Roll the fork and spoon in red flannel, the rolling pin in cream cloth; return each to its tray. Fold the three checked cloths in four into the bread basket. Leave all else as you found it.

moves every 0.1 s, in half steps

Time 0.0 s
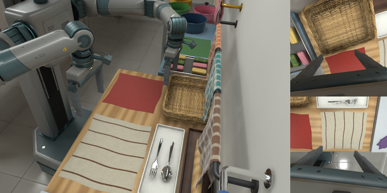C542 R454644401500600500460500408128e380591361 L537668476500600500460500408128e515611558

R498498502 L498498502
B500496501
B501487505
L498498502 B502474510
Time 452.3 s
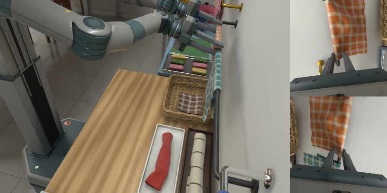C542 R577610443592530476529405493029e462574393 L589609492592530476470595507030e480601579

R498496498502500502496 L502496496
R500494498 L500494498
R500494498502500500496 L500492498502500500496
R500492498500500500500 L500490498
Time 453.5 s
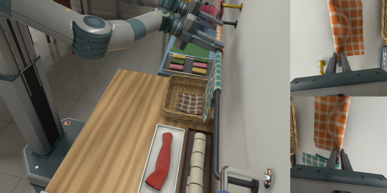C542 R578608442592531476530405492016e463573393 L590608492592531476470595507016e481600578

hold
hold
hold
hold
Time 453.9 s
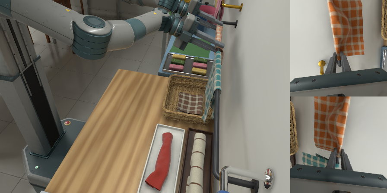C542 R578608442592531476530405492016e463573393 L590608492592531476470595508016e481600578

hold
hold
hold
L496498500500500500510
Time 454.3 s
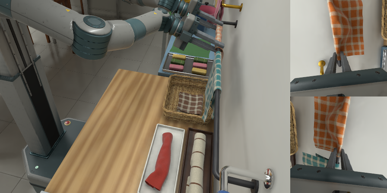C542 R578608442592531476530405492016e463573393 L590608492592531476470595508016e481600578

L496500500500500500507
L494502499
L494502499
L492500499
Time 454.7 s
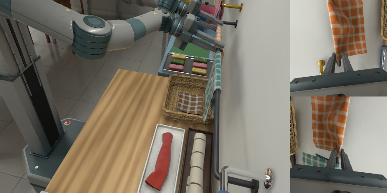C542 R578608442592531476530405492016e463573393 L590608492592531476470595507023e480601578

L490498501
L488496501
L486494501500500500496
hold
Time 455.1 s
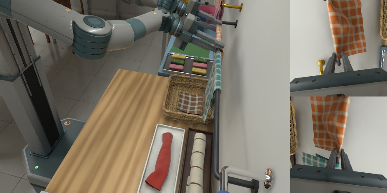C542 R578608442592531476530405492016e463573393 L588608492592531476470595507023e480601579

L492494499
L494494497502500500496
L496494498
L496496498500500500496
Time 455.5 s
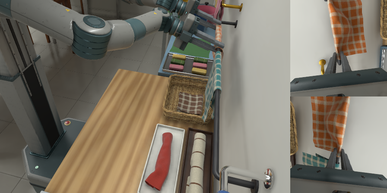C542 R578608442592531476530405492016e463573393 L588607493592530476471595508016e480600580

hold
L496496498500500500500
hold
hold
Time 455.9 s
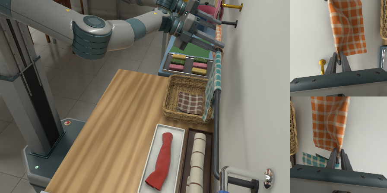C542 R578608442592531476530405492016e463573393 L588607493592530476470595508016e480601580

hold
hold
hold
L496496496
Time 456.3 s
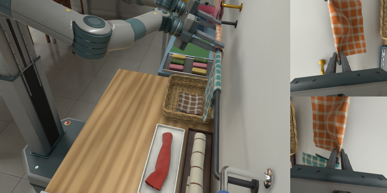C542 R578608442592531476530405492016e463573393 L588607493592531476470595508016e480600580

hold
hold
L496496496500500500505
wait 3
R494496499 L494496497
R492494501 L492494497
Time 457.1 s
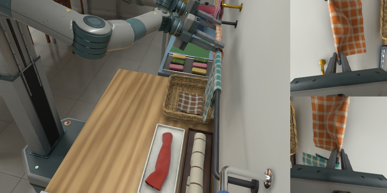C542 R578608442592531476530405492016e463573393 L588607493592531476470595508016e480600579

R488494501 L490494499
R484492503 L486492499
R480490502 L482492500
R478490504 L482490502
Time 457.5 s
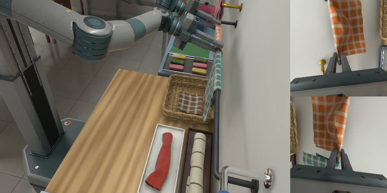C542 R577608443592531476530405492016e462573392 L587607492592531476470595508015e480601580

R478490504 L482490502
R480490504 L486492503500500500497
R482492502 L486496503
R482492502500500498505 L486494505500500500497
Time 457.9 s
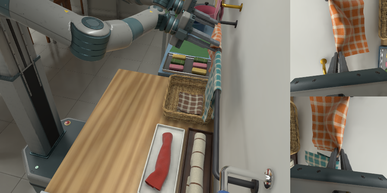C542 R573607444592531476530405492014e462573391 L584606493592531476470595508006e479601581

R482494502500500500505 L486494503
R482494502500500500505 L486494503
R484494501500500500505 L486494501
R486494501500500500505 L486494501
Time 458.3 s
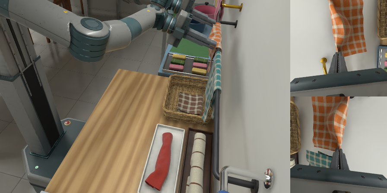C542 R571606444592531476530405492003e462574390 L582605494592531476470595508002e478601583

R488494501500500500505
R490494501 L492494499
R492496499 L494496499
hold
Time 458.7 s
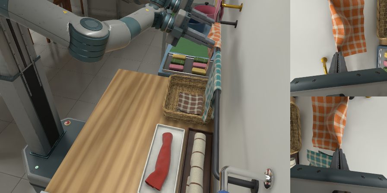C542 R569605445592531476530405492002e461574390 L581605494592531476470595508002e478601583

hold
hold
R496498498500500500490
hold
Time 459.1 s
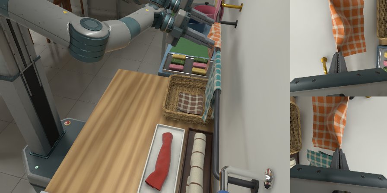C542 R569606445592531476530405492002e461574390 L581605494592531476470595508002e478601583

hold
hold
hold
hold
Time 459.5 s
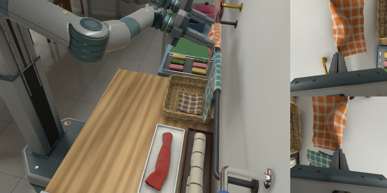C542 R569606445592531476530405492002e461574390 L581605494592531476470595508002e478601583

hold
hold
hold
hold
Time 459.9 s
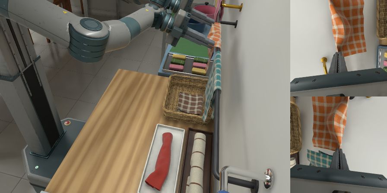C542 R569606445592531476530405492002e461574390 L581605494592531476470595508002e478601583

hold
hold
hold
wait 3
R482490502502500502500e502490498 L482492502502500504500
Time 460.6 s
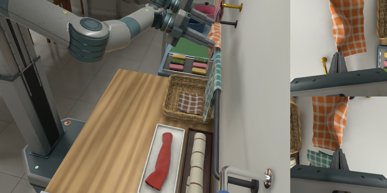C542 R569606445592531476530405492002e461574390 L581605494592531476470595508002e478601583

R465484507503500506500 L467486507503500506500
R447478511503500510500 L451478512503500510500
R436478514503500514500 L438476515505500514500
R430478518505500516500 L432476516505500516500
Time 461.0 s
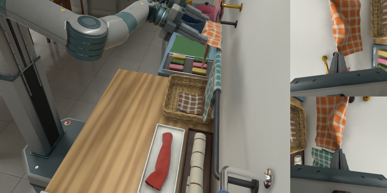C542 R561602447590537477536407491002e461571387 L573602496590537476464593510002e478598586

R428480518505500516500 L430480516505500516500
R428486516505500516500e501486492 L432486516505500516500
R432490514505500516500e503484494 L432490514505500516500
R434492514505502516500 L432492514505500516500
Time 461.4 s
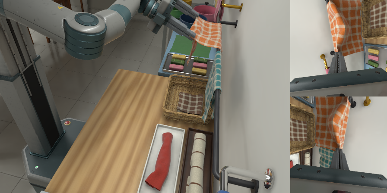C542 R549600450586546478545411488002e461569385 L561600499586546477455589512002e478595590

R432494514504502518500 L430494516505500516500
R432496514505500516500 L430494514505500516500
R431496512505500516500 L433498512505500516500
R429502510503502514500 L437502508505502514500
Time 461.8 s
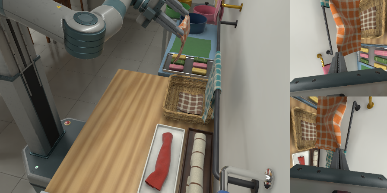C542 R538600452581555479553417486002e461568385 L550599502581555479447584514002e478593593

R427510507503504514500 L439510505505504514500
R423522505503510512500 L442520499505508514500
R422530501505514512500 L442530493505512512500
R428534497503516510500e499526514 L451534490503514510500
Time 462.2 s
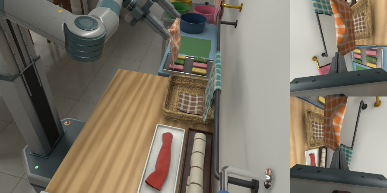C542 R525604453575562476558421481002e461571386 L540603502575562476441579519002e477593595

R440530495503514510500 L459530488503514508500
R460520496 L475518492
hold
L494502495500502502500
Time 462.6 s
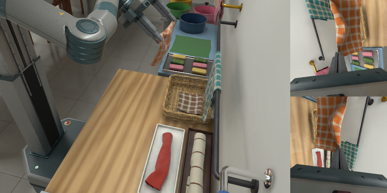C542 R519607453572564473560424477002e460574388 L537607501572564473440577523002e475594597

hold
hold
hold
hold
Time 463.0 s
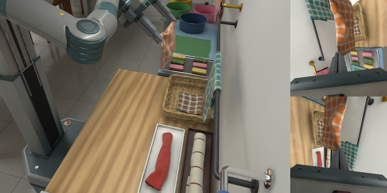C542 R519607453572565473560424477002e461574388 L537607500572564473440577523002e475594597

hold
hold
hold
hold
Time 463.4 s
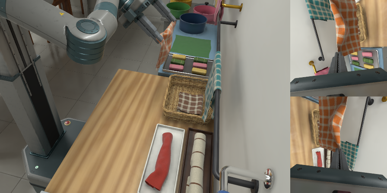C542 R519607453572564473560424477002e461574388 L537607500572564473440577523002e475594597

hold
hold
hold
hold
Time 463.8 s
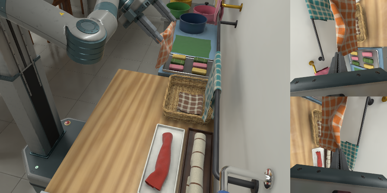C542 R519607453572564473560424477002e460574388 L537607500572564473440577523002e475594597

hold
hold
hold
hold
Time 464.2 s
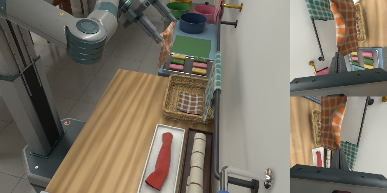C542 R519607453572564473560424477002e460574388 L537607500572564473440577523002e475594597

hold
hold
hold
hold
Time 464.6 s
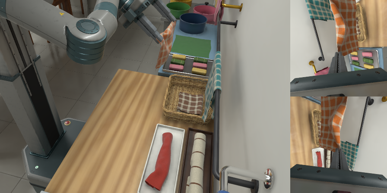C542 R519607453572564473560424477002e460574388 L537607500572564473440577523002e475594597

hold
hold
hold
hold
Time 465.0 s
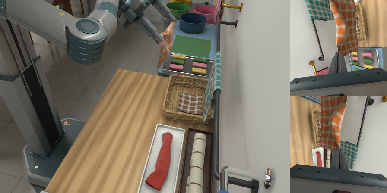C542 R519607453572564473560424477002e460574388 L537607500572564473440577523002e475594597

R480504494500508500500e504494504 L493504489500506500500
R463510489500516500500e509484509 L488508477500514500500
R443516485500524500500e519456514 L481516464502524500500
R431520484502528502500e530414521 L476520456502530500500
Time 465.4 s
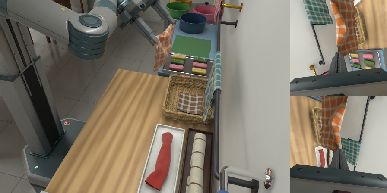C542 R514609452570564468558423473002e462571389 L535608497569564468441576527002e475594597

R420524479502534504500e539376534 L471522447502534502500
R412526474502538504500e538374546 L469524441500536502500
R408528470502542504500e533388559 L466526433500540502500
R406530469502542504500e525416558 L464530430502542502500e507498493
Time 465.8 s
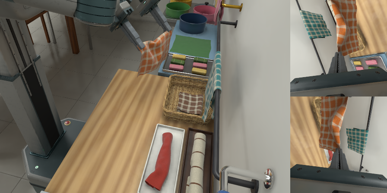C542 R499614448560565454551424459002e468551396 L530614486559566453449575541002e474594598

R406530469502542504500e519440556 L462530428502542502500e509496489
R408528472502542504500e515462552 L462528428502540502500
R414530472502540504500e512478543 L460528430502538502500
R420530475502538504500e509480539 L460528430502536500500
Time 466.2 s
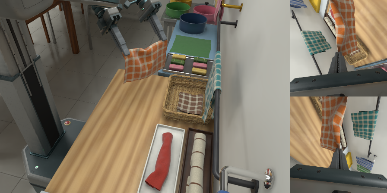C542 R485619443548566443542425449002e471543406 L525619476547567443458574552002e476594595

R424528477504538502500 L460526430502536500500
R426528477504538502500 L457528426502536500500
R426530477504536502500 L457528424502536502500
R430528476502534502500 L455526420502534502500
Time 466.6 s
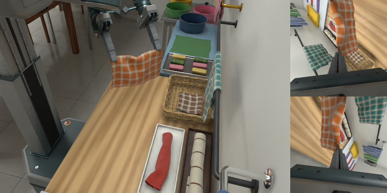C542 R473624440534568435531427439002e472546408 L518624463534568435470573561002e479594589

R430528476502534502500 L453526419502534502500
R432528478502534502500 L451528419502534500500
R434530480502534500500 L451530421502534500500
R436530478502534500500e510436541 L451530419502534500500
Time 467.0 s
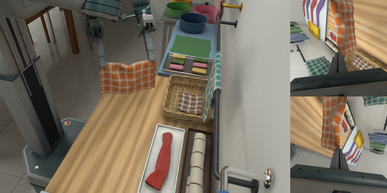C542 R460630435518569430517428433002e471552408 L510630448518569430484572567002e483595579

R438532478502534500500e513408555 L451530421500532500500
R442530479502532500500e508436541 L451532423500530500500
R442536481502532502500 L448536429500530500500
R444540477502532502500 L449538425500530500500
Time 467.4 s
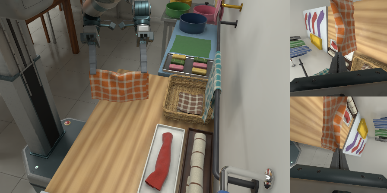C542 R451636432504569428504428431002e473543415 L502636435504569428496572569002e486597568

R446548473502532500500 L447546421502530500500
R446552473502530500500 L445550421500530500500
R448554475500528500500 L445552425500530500500
R452550480500526500500 L446550433500526500500
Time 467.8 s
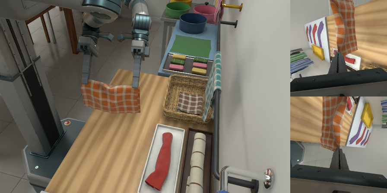C542 R442645427491569429492428431002e471551410 L493645421491569429509572569002e487600555

R459544484500522500500 L453542444500522500500
R469534487500518500500 L464534459500516498500
R481520492 L478520474500510498500
R490508497 L487508489
